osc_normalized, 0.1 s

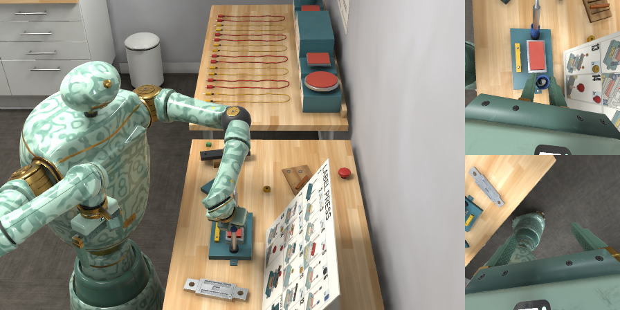R 359 -278 1143, 0 0 -100, 0 -100 0, 110. L 468 127 937, -13 49 -86, 96 27 1, 24. Base. Camera 1171 -887 2147, -45 65 -61, 84 55 -3

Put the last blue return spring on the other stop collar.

[0.000, 0.000, 0.000, 0.000, 0.000, 0.000, -1.00, -0.003, 0.000, -0.105, 0.000, 0.000, 0.000, 0.74, 0.000, 0.000, 0.000]
